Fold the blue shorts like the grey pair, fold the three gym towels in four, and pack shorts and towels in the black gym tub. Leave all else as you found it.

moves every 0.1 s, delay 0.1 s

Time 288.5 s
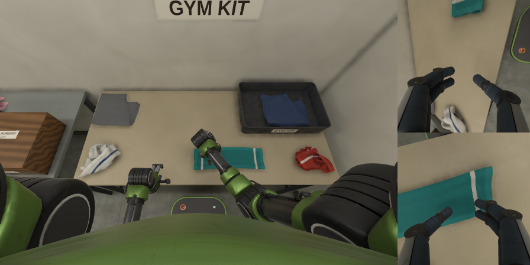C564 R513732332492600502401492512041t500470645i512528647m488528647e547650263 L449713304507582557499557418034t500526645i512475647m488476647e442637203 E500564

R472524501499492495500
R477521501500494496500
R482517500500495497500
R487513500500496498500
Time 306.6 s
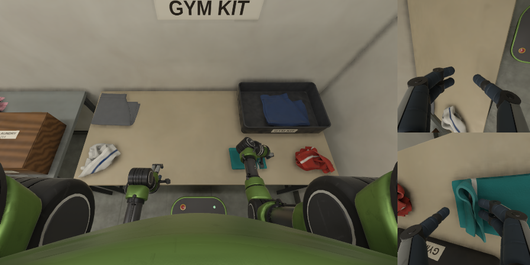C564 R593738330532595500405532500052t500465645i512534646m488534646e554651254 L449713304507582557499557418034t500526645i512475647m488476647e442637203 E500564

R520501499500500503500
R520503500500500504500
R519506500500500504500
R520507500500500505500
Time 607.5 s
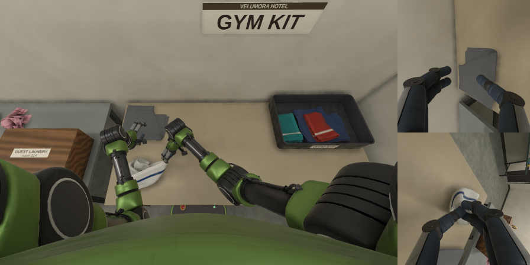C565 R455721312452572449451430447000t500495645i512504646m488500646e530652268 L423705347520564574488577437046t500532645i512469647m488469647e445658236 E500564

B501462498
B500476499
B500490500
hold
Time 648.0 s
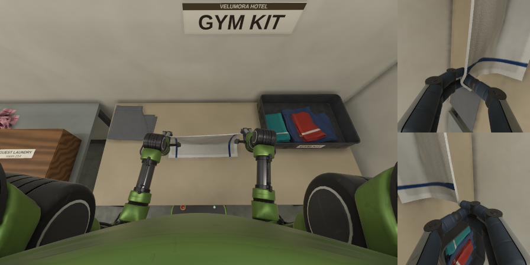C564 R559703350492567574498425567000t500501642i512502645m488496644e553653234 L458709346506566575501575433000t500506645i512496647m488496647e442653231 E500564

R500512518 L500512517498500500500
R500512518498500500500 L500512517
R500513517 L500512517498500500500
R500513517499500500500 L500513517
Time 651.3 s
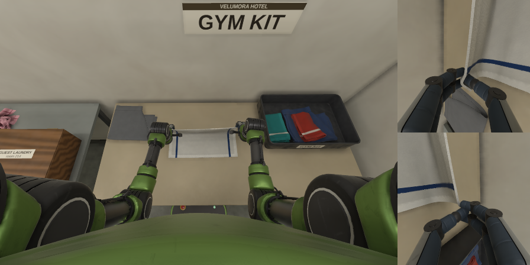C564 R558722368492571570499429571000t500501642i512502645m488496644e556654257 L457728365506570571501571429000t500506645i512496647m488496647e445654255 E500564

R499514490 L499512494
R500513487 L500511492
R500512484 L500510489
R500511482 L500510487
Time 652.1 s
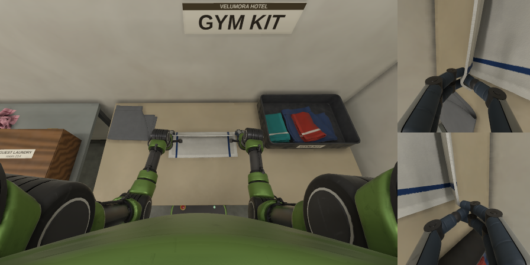C564 R558731359492571570499430571000t500501642i512502645m488496644e555654251 L457736359506571570501570429000t500506645i512496647m488496647e445654252 E500564

R500511481 L500508484
R500511481 L500508485
R500511482 L499509485
R500511482 L499509485
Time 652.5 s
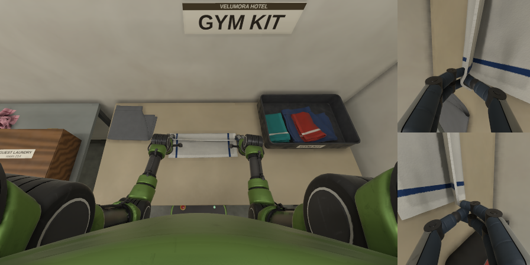C564 R558734353492571570499430571000t500501642i512502645m488496644e555654246 L457738355506571570501570429000t500506645i512496647m488496647e445654248 E500564

R500511482 L500508485
R500511482 L500508485
R500511483 L500508485
R500511482 L500507485
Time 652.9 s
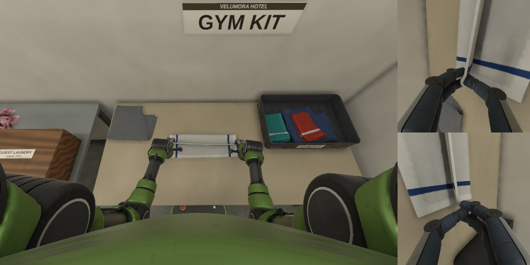C564 R558739347492571570499430571000t500501642i512502645m488496644e554654241 L457742349506571570501570429000t500506645i512496647m488496647e444654245 E500564

R500510483 L500507484
R500510483 L500507483
R500511482 L500507483
R500510482 L500506483
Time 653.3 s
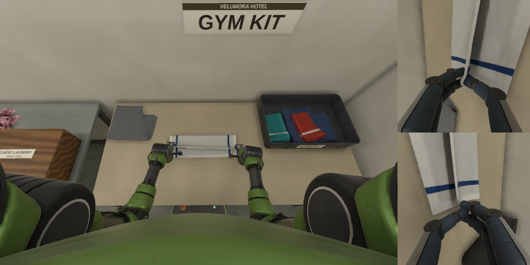C564 R558743341492571570499430571000t500501642i512502645m488496644e554654238 L457744344506571570501570429000t500506645i512496647m488496647e444654241 E500564

R500509484 L500506484
R500508485 L500505485
R500507488 L500504487
R500506489 L500503488
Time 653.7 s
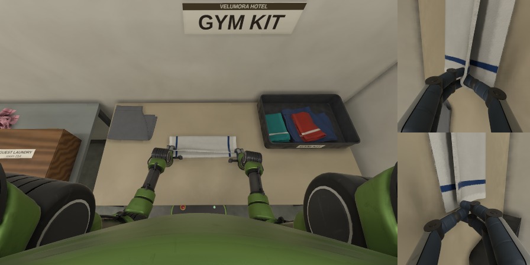C564 R558746336492571570499430571000t500501642i512502645m488496644e553653235 L457746339506571570501570429000t500506645i512496647m488496647e443654238 E500564

R500505491 L500502491
R500503493 L500501493
hold
hold
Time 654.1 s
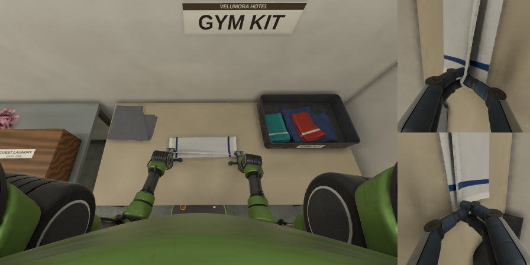C564 R558748334492571570499430571000t500501642i512502645m488496644e553653233 L457747336506571570501570429000t500506645i512496647m488496647e443654235 E500564

R500500499
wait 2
Rt500523484i500479488m500483490 Lt500469479i500526484
Rt500514490i500488492m500492494 Lt500479487i500517490m500516491
Rt500494500i500505499m500510501 Lt500498496i500499497m500498497
Rt500480503i500517501m500521503 Lt500513500i500486499m500486500
Rt500477504i500519502m500522503 Lt500516501i500483500m500484500
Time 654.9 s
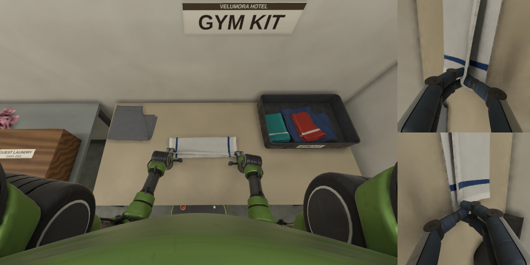C564 R558748333492571570499430571000t500500642i512503645m488498643e553653233 L457747336506571570501570429000t500506645i512496647m488495646e443653235 E500564

Rt500480504i500515502 Lt500517502i500484501m500484501
Ri500506501 Lt500507501i500492501m500493501
Rt500498500 Lt500501500i500498500m500498500
Li500501500m500501500
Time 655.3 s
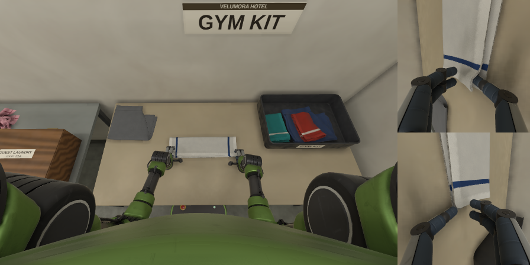C564 R558748333492571570499430571023t500479645i512520647m488518646e553653233 L457747336506571570501570429027t500523646i512479647m488479646e443653235 E500564

hold
Lm500501500
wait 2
R500499497 L500500496
R500499495 L500500492
R500498491 L500499486501500500500
R500496488501501500500 L499498483
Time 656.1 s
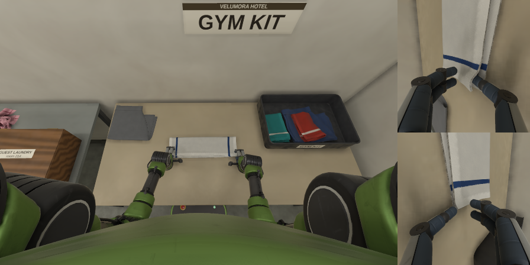C564 R558748333492571570499430571024t500479645i512520647m488520647e553653232 L457747335506571570501570429025t500521645i512480647m488480646e443653234 E500564

R500495486 L499497481
R499494486 L500495482
R500492487 L500493483
R500490487 L500491484
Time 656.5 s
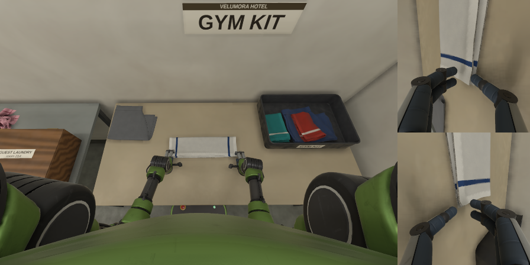C564 R558747329493570571499429571024t500479645i512520647m488520647e552652228 L457747330506571571501571429025t500521645i512480647m488480646e442652228 E500564

R500487487 L500488485
R500485488 L500486486
R500486490 L500486489
R500489492 L500488492
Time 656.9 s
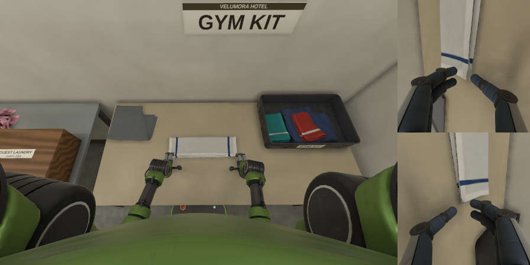C564 R558743325493571571499429571024t500479645i512520647m488520647e551651222 L457743325506571571501571429025t500521645i512480647m488480646e440651222 E500564

R500493495 L500492496
hold
hold
L500500500
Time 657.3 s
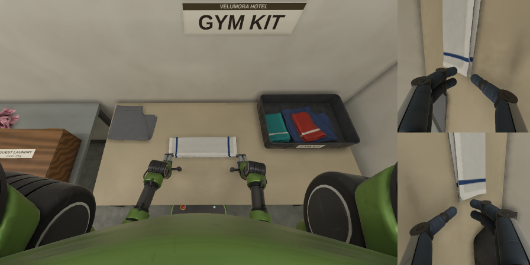C564 R558740323493570571499429571024t500479645i512520647m488520647e551650220 L457740323506571571501571429025t500521645i512480647m488480646e440650220 E500564

hold
hold
hold
R498498500499498500500t500492500i500509500m500509500 L499498499
R496497501499496500500 L498496499
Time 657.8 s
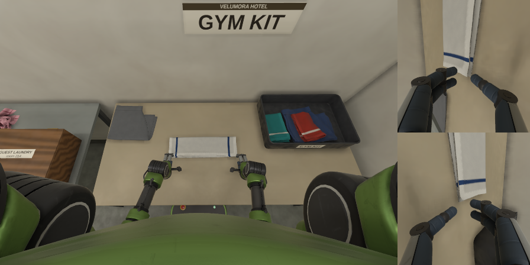C564 R558740323492570571499429571024t500479645i512520647m488520647e551650220 L457740323506571571501571429025t500521645i512480647m488480646e440650220 E500564

R494494502497494499500t500493500i500507500 L496494499
R492493502497492498500 L494493498
R490491503495490497500 L492491498
R488490503494488497500 L491489497
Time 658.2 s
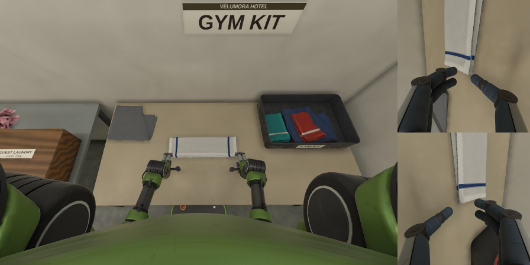C564 R556738323488573568493432573040t500471645i512528647m488528647e551650220 L456738322506570571501571429025t500521645i512480647m488480646e440650218 E500564

R486488504493485497500 L489488497
R484488505492484497500 L488486497
R482488505492482496500 L488485497
R481489507492482496500 L488485497499499500500
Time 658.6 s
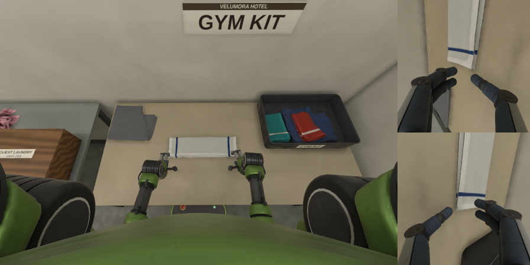C564 R551734325481579558477438576040t500471645i512528647m488528647e553651223 L452734322506571571501571429025t500521645i512480647m488480646e442649216 E500564

R481490507491482496500 L488485497
R481491507491482496500 L488486497
R481492506491482496500 L489486498500500500500
R481493507491481496500 L489486498
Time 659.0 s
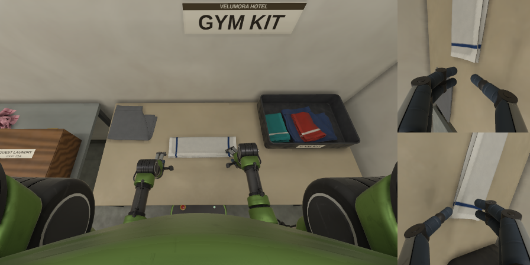C564 R544731327474585545458448574040t500471645i512528647m488528647e556653230 L448729320506571570502570429025t500521645i512480647m488480646e444648213 E500564

R480495507491481496500 L489486497
R480497507491481496500 L490486497
R479498507493482494500 L490487498499500500500
R480499508495482493500 L491487498
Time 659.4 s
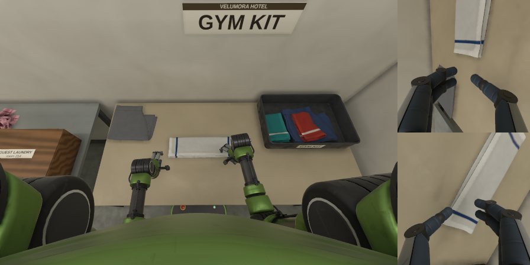C564 R537730329470591529440458568040t500471645i512528647m488528647e556654239 L444724320506571570501570429025t500521645i512480647m488480646e447647211 E500564

R479500508497482492500 L491488498
R479501508497482491500 L491488498
R479501507497482491500 L491488498499500500500
R479501508497482491500 L491488498
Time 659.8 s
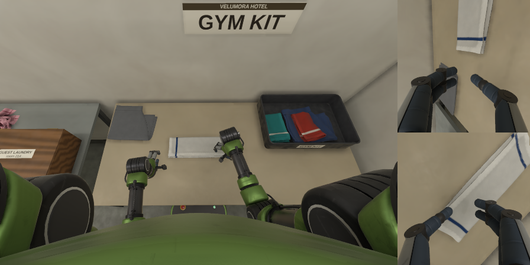C564 R530730331474595519423468555040t500471645i512528647m488528647e555654248 L441720319506572569502569428025t500521645i512480647m488480646e449647210 E500564

R478502508497482491500 L492488498
R478503509497482491500 L492489498
R478505509497482491500 L492489498499500500500
R478505509497481491500 L492489498
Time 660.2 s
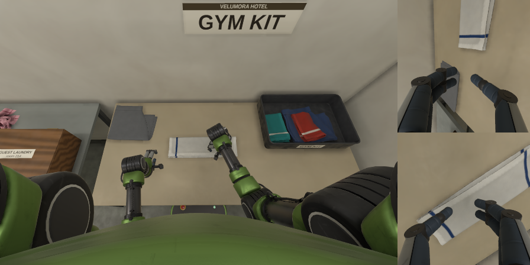C564 R523731334481598511410479537040t500471645i512528647m488528647e551654256 L438716319506573569502569427025t500521645i512480647m488480646e452647210 E500564

R478506509497481491500 L493489499
R479507509497482491500 L493490499
R481507508497484492500 L494491499
R483507508498486493500 L495492498499500500500
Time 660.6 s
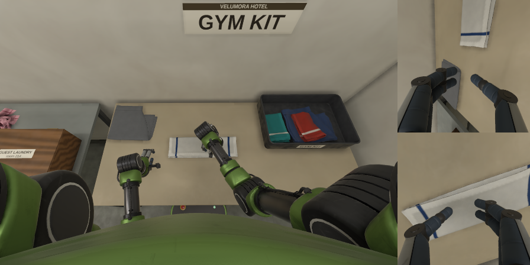C564 R516734337491599504402490517040t500471645i512528647m488528647e545652265 L436713318506573568501568427025t500521645i512480647m488480646e454647211 E500564

R485507506498488494500 L496493498
R487506505499489495500 L497494499
R490505504499492496500 L498495499
R493503503499494497500
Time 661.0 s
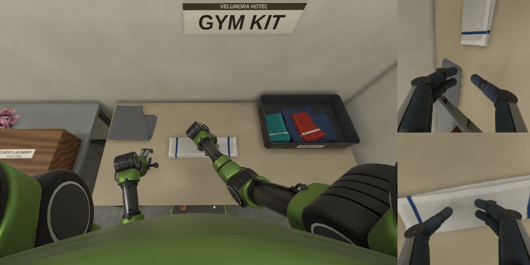C564 R511736339498600501400498503040t500471645i512528647m488528647e539650271 L434711318506574567501567426025t500521645i512480647m488480646e455647211 E500564

R496502501 L499498499
R498500500500498499500
R500500499 L500499499
hold
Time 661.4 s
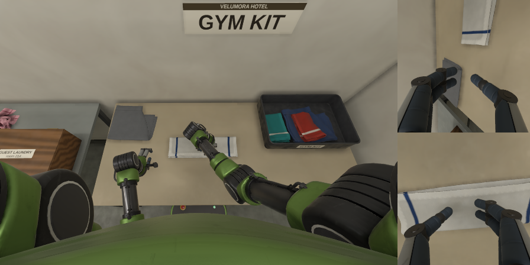C564 R509737340500600500400500498040t500471645i512528647m488528647e537648274 L434710318506574567502567426025t500521645i512480647m488480646e455647211 E500564

L501499499
hold
hold
L501499499
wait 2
B500503500
B502512500
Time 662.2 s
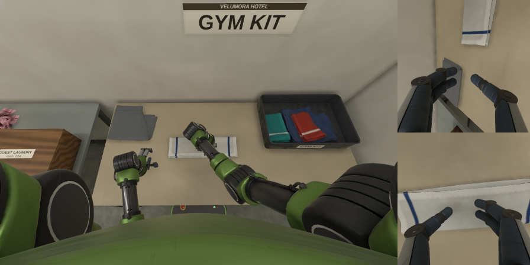C564 R509737340500600500400500498040t500471645i512528647m488528647e537648274 L434710318506574567502567426025t500521645i512480647m488480646e455647211 E500564

B504525500
R497499500500500500500 B506537500
B507548500
B509555499
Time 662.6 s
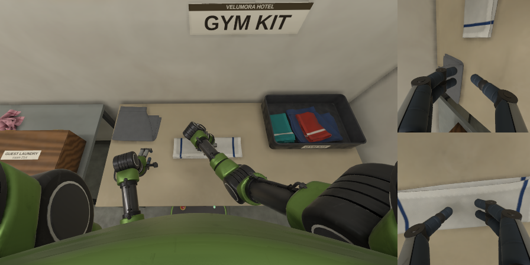C563 R505735342499600500400499500040t500471645i512528647m488528647e532647275 L429708321507574567500567426025t500521645i512480647m488480646e449646214 E500564

B509559499
B509558500
L503499499 B508555500
B508548500
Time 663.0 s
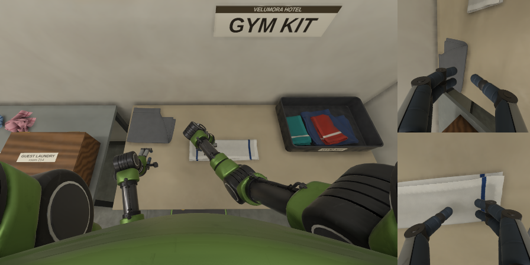C564 R510737339500600500400500500040t500471645i512528647m488528647e540649271 L435711318508574567501567426025t500521645i512480647m488480646e458648210 E500564

B506539499
B504528500
B502515500
hold
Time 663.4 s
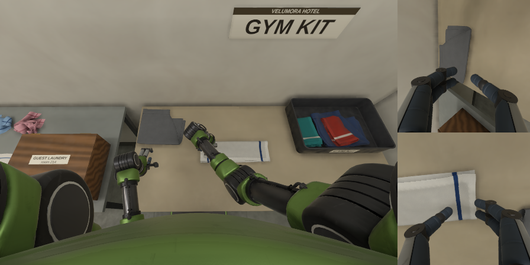C564 R514738338500600500400500501040t500471645i512528647m488528647e542650270 L438711318508574567500567426025t500521645i512480647m488480646e458648210 E500564

hold
hold
hold
hold
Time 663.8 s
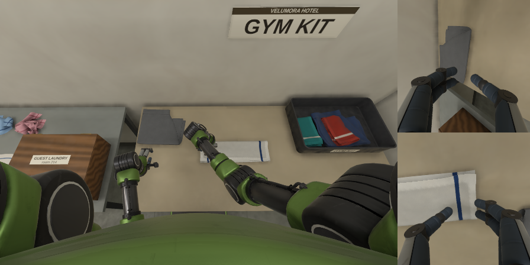C564 R514738338499600500400499501040t500471645i512528647m488528647e539650271 L438711318508574567499567426025t500521645i512480647m488480646e455648211 E500564

hold
hold
hold
R502500498
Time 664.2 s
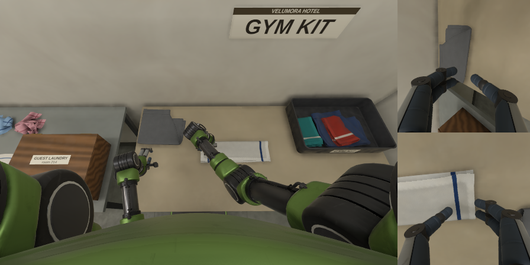C564 R514738338500600500400500501040t500471645i512528647m488528647e540650271 L438711318508574567500567426025t500521645i512480647m488480646e457648211 E500564

hold
hold
hold
R501503499
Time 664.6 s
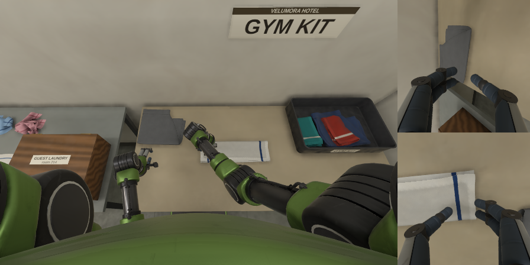C564 R513738338500600500400500501040t500471645i512528647m488528647e539650271 L438711318508574567500567426025t500521645i512480647m488480646e456648211 E500564

R501507500
R503512500
R503516500
R503518499
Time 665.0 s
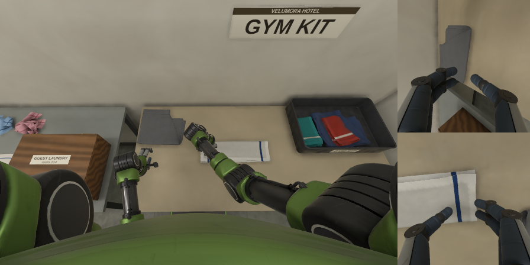C564 R514741338500600500400500501040t500471645i512528647m488528647e539649272 L438711318508574567500567426025t500521645i512480647m488480646e456648211 E500564

R503519500
R502519499
R501519499
R500516499
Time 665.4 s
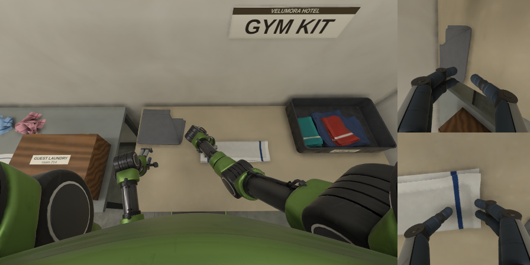C564 R515747338500600500400500501040t500471645i512528647m488528647e537648275 L438711318508574567500567426025t500521645i512480647m488480646e456648211 E500564

R501512499
R501507499
R501503499
hold
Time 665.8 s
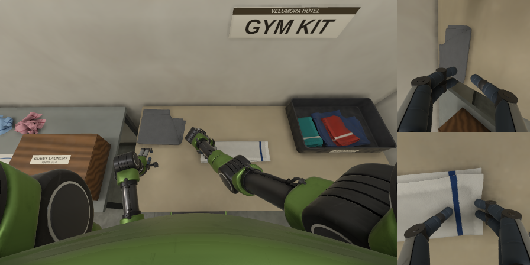C564 R515752338500600500400500501040t500471645i512528647m488528646e535646279 L438711318508574567500567426025t500521645i512480647m488480646e456648211 E500564

Ri500501500
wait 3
R501501499
hold
Ri500501500
Rt500499501
hold
hold
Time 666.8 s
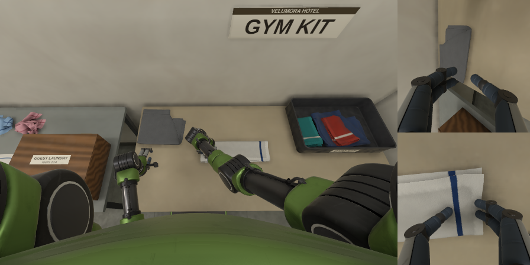C564 R515752338500600500400500501040t500471646i512528646m488528646e535646279 L438711318508574567500567426025t500521645i512480647m488480646e456648211 E500564

R501501499t500499500
hold
Rm500500501
hold
Ri500502501
hold
Rt500504500i500497501m500495500
Rt500505500i500495500m500494500
Rt500505500i500495500
Rt500505500i500494500m500494500
Rt500505500i500495500m500494500
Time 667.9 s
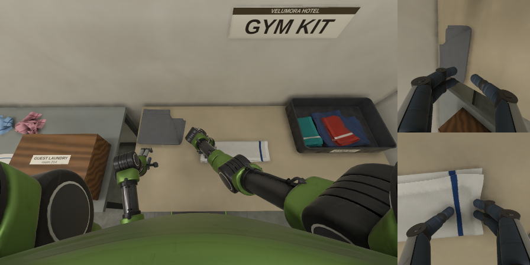C564 R515752338499600500400499501033t500474646i512525647m488524647e535646279 L438711318508574567500567426025t500521645i512480647m488480646e456648211 E500564

Rt500505500i500495500m500494500
Rt500505500i500495500m500494500
Rt500506500i500495500m500494500
Rt500506500i500495500m500494500
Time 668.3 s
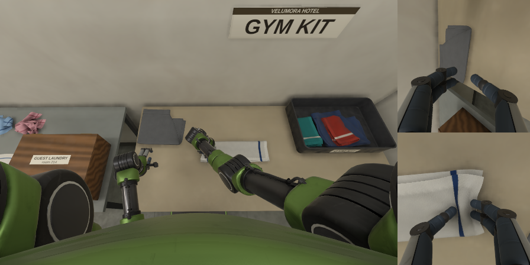C564 R515752338500600500400500501024t500478646i512520647m488519647e535646279 L438711318508574567500567426025t500521645i512480647m488480646e456648211 E500564

Rt500506500i500495500m500495500
Rt500506500i500495500m500494500
Rt500506500i500495500m500494500
Rt500507500i500495500m500494500
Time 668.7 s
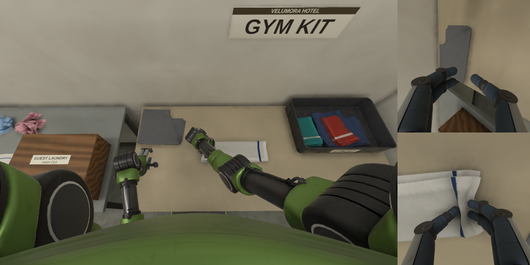C564 R515752338500600500400500501013t500484646i512515647m488514647e535646279 L438711318508574567500567426025t500521645i512480647m488480646e456648211 E500564

R501501498t500501499i500494500m500493499
Ri500494500m500497499
R501501498i500493499
Ri500493499
